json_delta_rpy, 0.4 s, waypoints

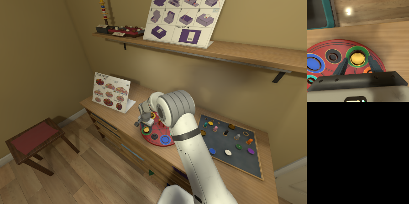R 381 514 42, 1 0 -100, 0 100 0, 62. Base. Camera -6 197 743, 63 42 -65, 55 -83 0

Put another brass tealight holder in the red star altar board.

{"arm": {"position": {"x": 19.3, "y": -34.6, "z": 73.0}, "rotation": {"roll": 0.1, "pitch": -0.1, "yaw": -1.5}}, "base": {"forward": -0.1, "left": 0.0, "turn_left": 0.0}}
